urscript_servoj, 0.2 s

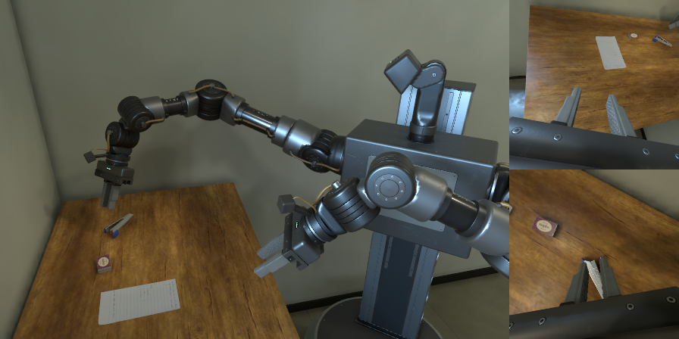R joints -18 111 4 67 -57 29 -95, 464 -760 98, 43 -1 -90, -2 -100 0, 19. L joints 101 0 -70 79 -66 -3 -72, 570 -173 208, 27 -67 -69, -90 -42 6, 40. Torso joints 500. Camera 1093 123 698, -77 -46 -44, -52 86 0
servoj([-0.3067, 1.9328, 0.0743, 1.1638, -0.9953, 0.4983, -1.6548]) # right
rq_move(212) # right
servoj([1.7635, -0.0061, -1.2224, 1.3740, -1.1569, -0.0548, -1.2590]) # left
rq_move(162) # left
set_torso([0.500])

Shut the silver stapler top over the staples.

servoj([-0.3019, 1.9502, 0.0733, 1.1607, -1.0080, 0.5148, -1.6513]) # right
rq_move(163) # right
servoj([1.7637, -0.0071, -1.2229, 1.3722, -1.1566, -0.0545, -1.2597]) # left
